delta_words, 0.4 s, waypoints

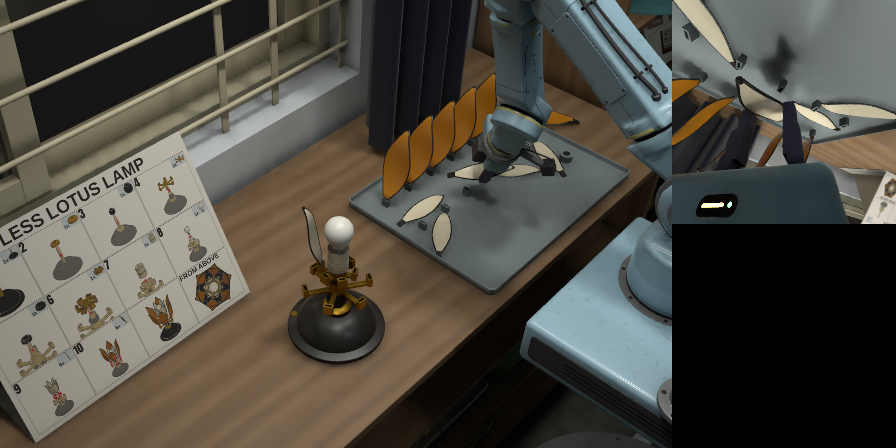R 293 1059 1297, -15 93 33, -6 32 -94, 32. Base. Camera 1139, 1 67 74, 100 -2 0

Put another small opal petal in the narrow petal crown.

R left 25 up 18 near 23 tipaway 6 ccw 11 tipright 20 close 32 B500500500
